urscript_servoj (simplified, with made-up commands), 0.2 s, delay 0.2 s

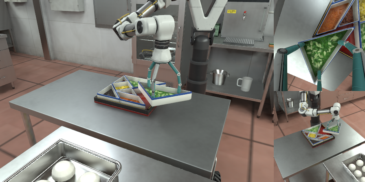R joints 42 46 -37 93 -122 103 51, 522 -274 111, 0 0 -100, -92 40 0, 146, tips 0 -69 202, 72 41 200, -74 43 199. Torso joints 446. Base. Camera 1389 -301 531, -90 -8 -44, -8 100 -1
servoj([0.7269, 0.8018, -0.6457, 1.6184, -2.1329, 1.7997, 0.8890])
rq_move(43)
set_thumb([0.000, -0.069, 0.202])
set_index([0.072, 0.041, 0.200])
set_middle([-0.074, 0.043, 0.199])
set_torso([0.446])
set_base([0.000, 0.000, 0.0000])

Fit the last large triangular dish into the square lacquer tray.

servoj([0.6469, 0.8634, -0.5931, 1.7112, -2.1047, 1.8071, 1.3923])
rq_move(0)
set_thumb([0.000, -0.105, 0.193])
set_index([0.086, 0.067, 0.191])
set_middle([-0.083, 0.066, 0.192])
set_base([0.000, 0.000, 0.0001])
